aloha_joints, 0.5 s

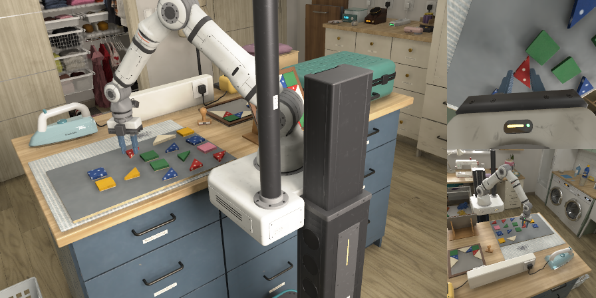R joints -32 41 98 0 41 79, 534 302 58, 0 0 -100, -73 -68 0, 35. Torso joints 593. Base. Camera -760 692 683, 77 -46 -45, -55 -83 -8
[-0.567, 0.709, 1.712, -0.001, 0.721, 1.387, 0.31, 0.593, 0.000, 0.000, 0.000]

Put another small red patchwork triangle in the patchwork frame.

[-0.300, 0.620, 1.865, -0.002, 0.661, 1.511, 0.29, 0.593, 0.000, 0.000, 0.000]
